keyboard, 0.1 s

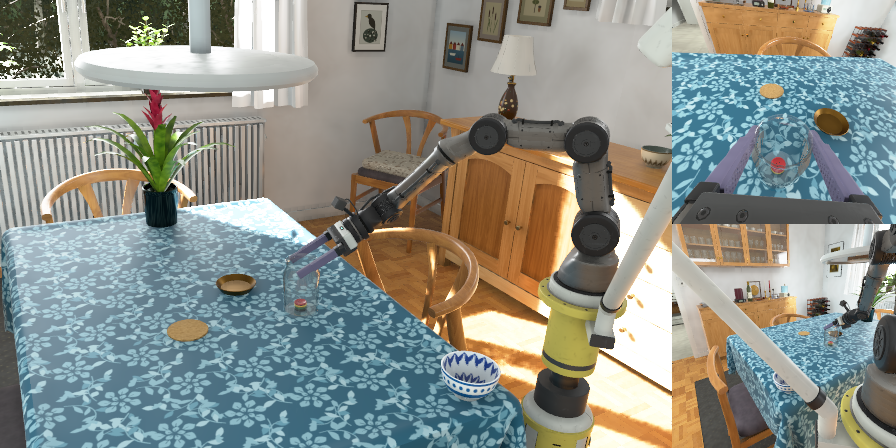R -56 604 1300, -82 53 -22, -27 -1 96, 71. Camera 722, 2 36 93, 100 -5 0

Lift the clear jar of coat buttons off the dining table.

> x9
